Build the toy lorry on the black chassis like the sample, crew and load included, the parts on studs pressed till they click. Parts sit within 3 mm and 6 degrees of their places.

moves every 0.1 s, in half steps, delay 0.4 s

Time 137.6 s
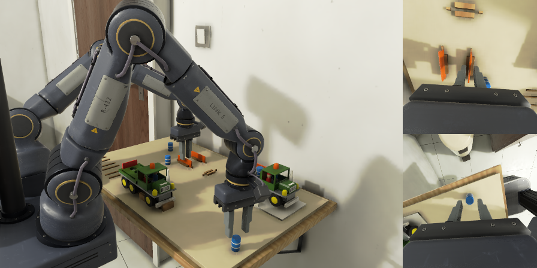C519 R524619411500600500411500454036e472504390 L487624534500600500426500432018e418529523

L497510501
hold
hold
L497496498
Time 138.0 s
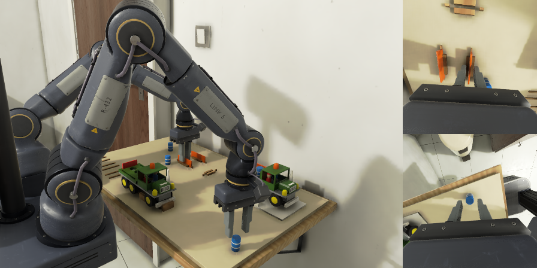C519 R524619411500600500411500454036e472504390 L486628534501600500426500432017e418530523

L497478498
L496454495
L485424479
L469408456
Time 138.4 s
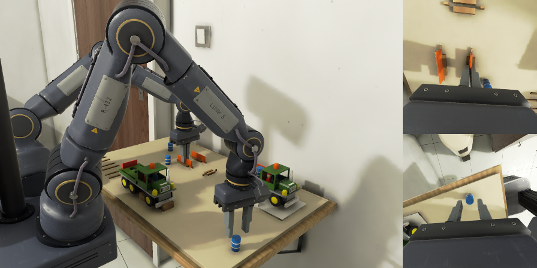C519 R524619411500600500411500454036e472504390 L486628534501600500426501432003e418530523

L447426426
L432458402
L424484388499502502500
L424494388
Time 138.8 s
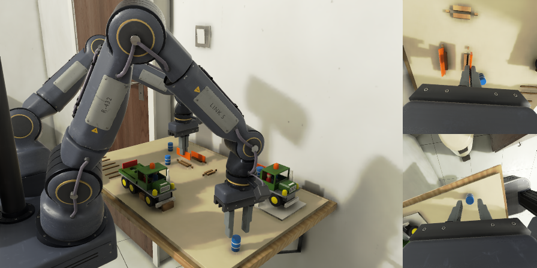C519 R524619411500600500411500454036e472504390 L482612528501600500426501432003e413522520

L424498388
L428500397
L443500419
L462500445
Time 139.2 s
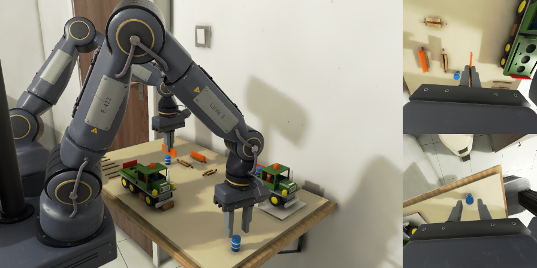C519 R524619411500600500411500454036e472504391 L469609508501600500426501433003e402510512

L481500474
hold
hold
hold
